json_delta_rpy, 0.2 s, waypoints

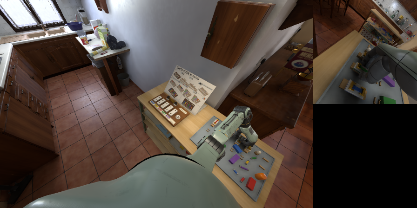R 582 -469 863, 0 0 -100, -53 -85 0, 26, tips 19 32 149, 31 76 150, 8 77 150, -13 48 80. Base. Camera 104 24 1614, 62 21 -76, 32 -95 0

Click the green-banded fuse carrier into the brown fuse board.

{"arm": {"position": {"x": 0.1, "y": 0.3, "z": -0.2}, "grip": 0.07, "thumb": {"thumb_x": 3.0, "thumb_y": 31.0, "thumb_z": -10.0}, "index": {"index_x": -2.0, "index_y": -11.0, "index_z": -4.0}, "middle": {"middle_x": -1.0, "middle_y": -16.0, "middle_z": -5.0}, "ring": {"ring_x": 0.0, "ring_y": 0.0, "ring_z": -4.0}}}
